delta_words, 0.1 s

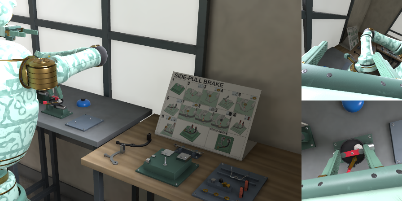R -448 709 1807, 20 93 31, 83 1 -55, 54. L -569 423 1868, 98 7 -20, -19 -12 -97, 110. Base. Camera 1647, 1 37 93, 100 -2 0

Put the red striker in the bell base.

R right 1 down 6 tipaway 0 close 10 L right 0 B500500500
